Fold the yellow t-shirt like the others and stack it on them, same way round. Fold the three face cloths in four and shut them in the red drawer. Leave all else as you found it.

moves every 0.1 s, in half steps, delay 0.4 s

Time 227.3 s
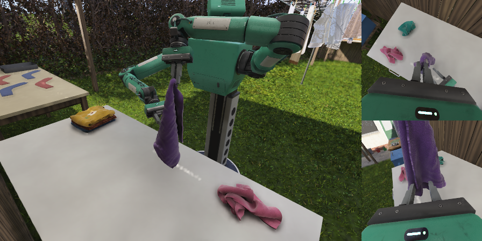C529 R488607430548535420414500448036e418591556 L497557422495585447407515533007e585511412

hold
hold
hold
hold
hold
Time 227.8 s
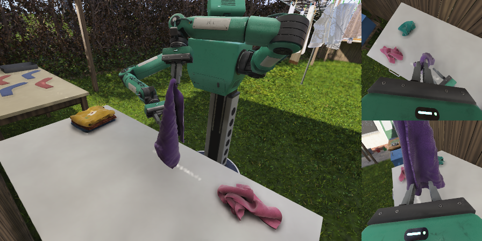C529 R488607430548535420414500448036e418591556 L497557422495585447407515533007e585511412

hold
hold
hold
hold
hold
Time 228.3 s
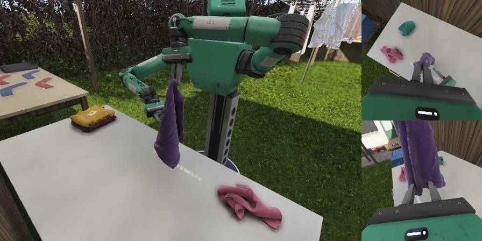C529 R488607430548535420414500448036e418591556 L497557422495585447407515533007e585511412

hold
R511502491
R522504483
R527504479
R524504481
R515502490
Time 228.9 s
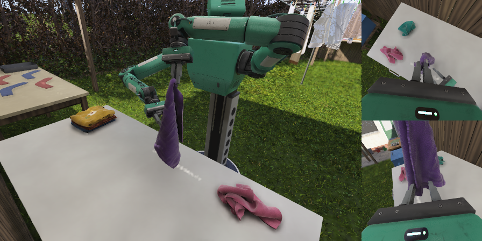C529 R488607429548535420414500448036e418592555 L497557422495585447407515533007e585511412

hold
hold
R500498502500500500464
R502498502
hold
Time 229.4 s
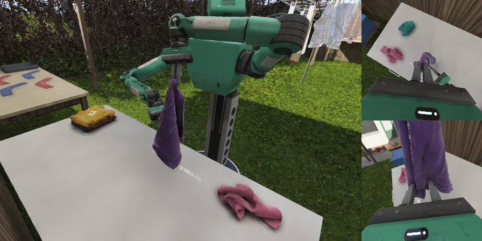C529 R493608425549535420414500448036e421594550 L497557422495585447407515533007e585511412

hold
hold
hold
hold
hold
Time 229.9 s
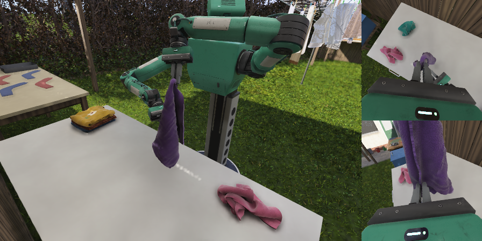C529 R493608425548535420414500448004e421594550 L497557422495585447407515533007e585511412

hold
hold
hold
hold
hold
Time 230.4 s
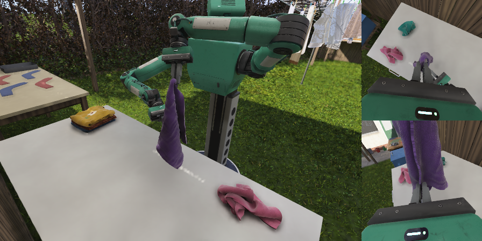C529 R493608425548535420414500448004e421594550 L497557422495585447407515533007e585511412

hold
hold
hold
hold
R497494506 L504498500500508502500
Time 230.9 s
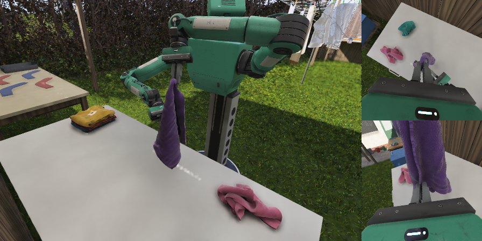C529 R493608425548535420414500448004e421594550 L497557422495585447407515533007e585511412

R493488511502498502500 L504500498500518502500
R490484515503494504500e482458502 L506502497498524502500
R490482517506494503500e479452504 L508502497498528504500
R488480517506494503500 L508502497500532504500
R488480519505492505500 L506502497500534504500
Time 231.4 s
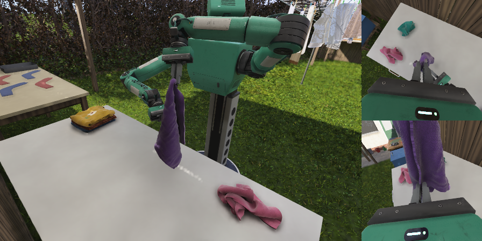C529 R492608425549535420415500448004e420593551 L497557422492585447408514537007e587512411

R488480519505492505500 L506502497500534504500
R488480519505492505500 L508502499500534504500
R488478519505492505500 L508502499500534504500e548522490
R488476517506494503500 L508504497498536504500e547522492
R488476515505494505500 L508504497499536506500
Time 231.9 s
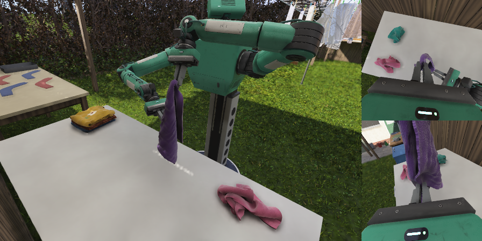C529 R489603429552540424417500444004e416584553 L499558421476584451420512559007e596516408

R488476515507494507500 L509506495501534506500
R486476512507494507500 L511508493499534506500
R486476512507494507500 L511508493499534506500
R488474513507494505500 L511506493501534506500
R488472513507494505500 L511508493502534504500
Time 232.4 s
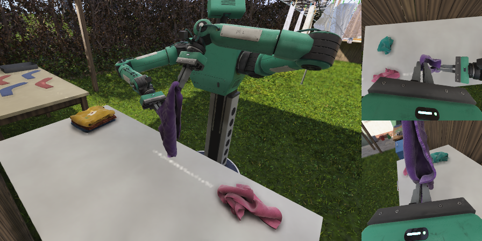C529 R485597434554547431422499438004e413576556 L501559419456582463447509584007e613524405

R488474513507494507500 L511508493501534506500
R488474513507494507500 L511508493501534506500
R489474511507494507500 L513508494501534506500
R489474511507494507500 L513508495501534506500e532520506
R491474511507494507500 L513510495502534504500e524518505
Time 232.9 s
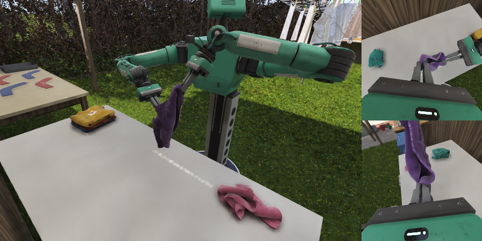C529 R481591437555554437425500434004e412571556 L503562417444580478473507596007e623532405

R491472511507494507500 L511508495502534504500
R489474511507494507500 L511510495503534504500
R489474509507494507500e501472488 L511510493503534504500
R491474509507494509500 L509510493503534504500
R493472509507494509500 L511508493503534504500
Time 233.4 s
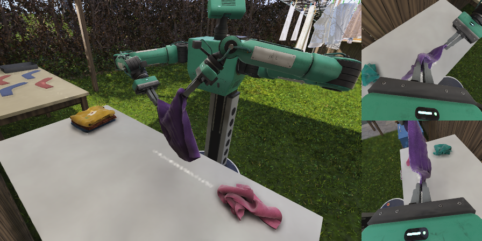C529 R478584439554563444429500430004e412564555 L506565415435576502508504600007e634541406

R491474511507494507500 L513508495503536504500
R491474509507494507500 L511508495503534504500
R493476509505494507500 L509510495504532502500
R493478509505496507500 L511508495504528502500
R493482507505496507500 L508504499502522502500
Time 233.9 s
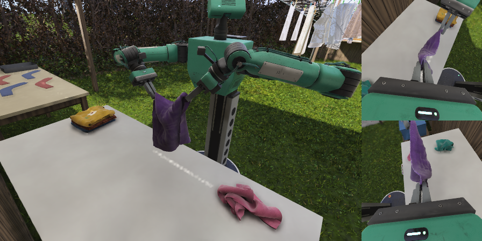C529 R475577441552570451432500427004e412558553 L509568412436573524537502593007e636546406

R497484506 L506502501502516502500
R499492506 L504502502502510500500
hold
hold
hold
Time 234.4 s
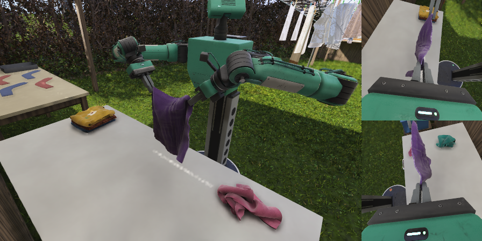C529 R473572443550576458435500424004e412552551 L511570410443570543561500579007e633551405

hold
hold
hold
R498498504 L498498504498500500500
hold
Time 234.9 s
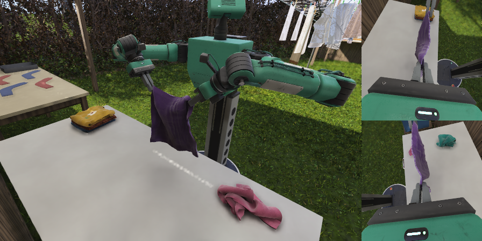C529 R473571443550576458436500423004e412552551 L512571410445569546564500577007e632551404

hold
R502498502
hold
hold
hold
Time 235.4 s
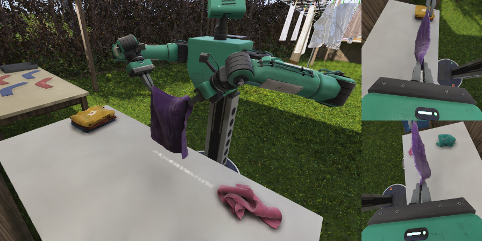C529 R472571443550576458436500423004e412552551 L512571410445570546564500577007e632551404

hold
hold
hold
hold
hold
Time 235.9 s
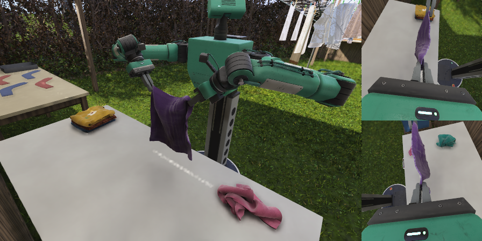C529 R472571443550576458436500423004e412552551 L512571410445570546564500577007e632551404

hold
hold
hold
hold
hold
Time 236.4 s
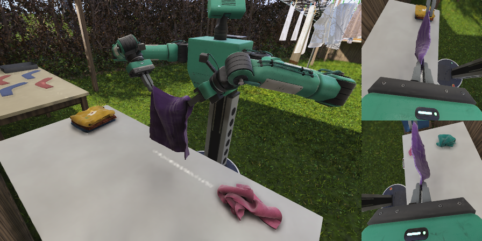C529 R472571443550576458436500423004e412552551 L512571410445570546564500577007e632551404

hold
hold
hold
hold
hold
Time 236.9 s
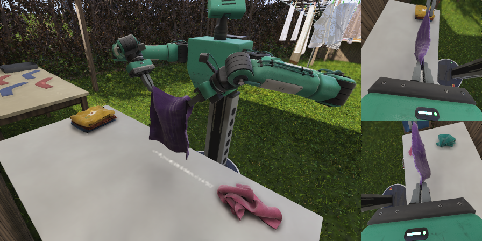C529 R472571443550576458436500423004e412552551 L512571410445570546564500577007e632551404

hold
hold
hold
hold
hold
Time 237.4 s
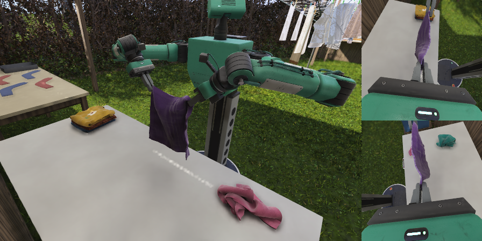C529 R472571443550576458436500423004e412552551 L512571410445570546564500577007e632551404

hold
hold
hold
hold
hold
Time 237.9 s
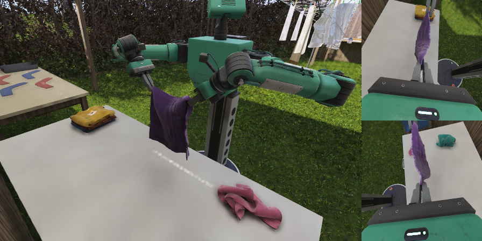C529 R472571443550576458436500423004e412552551 L512571410445570546564500577007e632551404

hold
hold
hold
hold
R495492507503500504500 L491508511503500504500
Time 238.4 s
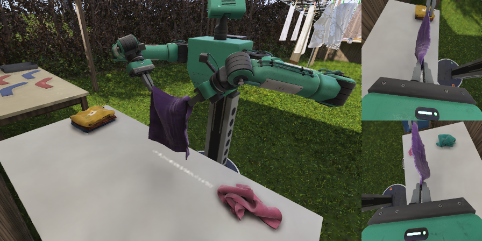C529 R472571443550576458436500423004e412552551 L512571410445570546564500577007e632551404

R491486511507500509500 L479518520507500509500e490514497
R486480514509498511500 L470528529509500511500e489516495
R484476516511498511500 L466534534510500513500
R482474518512500514500 L461536538512500514500
R481472520512500516500 L457534539512500514500
